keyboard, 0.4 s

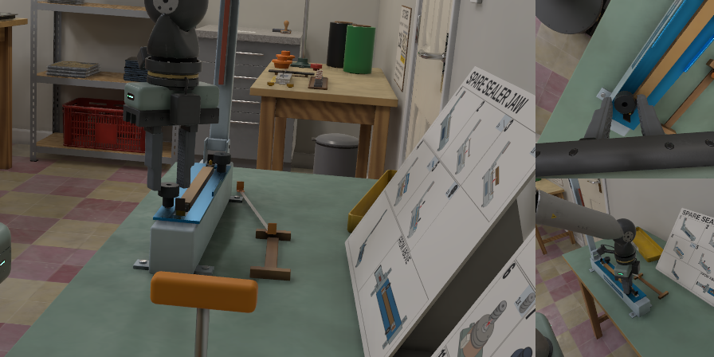R -107 256 1031, 0 100 0, 83 0 56, 31. Base. Camera 360, 2 23 97, 100 -7 0

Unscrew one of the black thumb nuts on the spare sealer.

> e47
